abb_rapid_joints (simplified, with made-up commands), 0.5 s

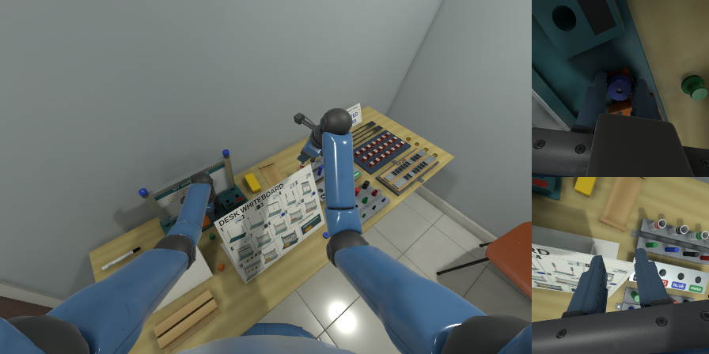R joints -4 33 97 10 -106 128, 659 -137 349, 38 20 -90, 82 -52 23, 33. L joints 2 31 46 0 -77 -90, 600 232 40, 0 1 -100, -100 -3 0, 30. Torso joints 749. Base. Head 0 52. Camera 106 0 918, 62 0 -78, 0 -100 0
T_ROB_R: MoveAbsJ [-4.1,32.5,97.0,10.2,-105.7,128.4], v10, fine, tool0;
T_ROB_R: g_MoveTo 32.5;
T_ROB_L: MoveAbsJ [1.7,31.2,45.8,-0.4,-76.8,-89.9], v10, fine, tool0;
T_ROB_L: g_MoveTo 30.2;
Set_torso [748.6];
Set_base [0.0,0.0,0.0];
Set_head [-0.1,51.6];

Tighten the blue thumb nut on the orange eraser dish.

T_ROB_L: MoveAbsJ [1.0,32.2,43.7,-0.3,-76.1,-68.8], v20, fine, tool0;
T_ROB_L: g_MoveTo 33.3;
Set_base [0.0,-0.1,0.0];
Set_head [0.0,51.7];
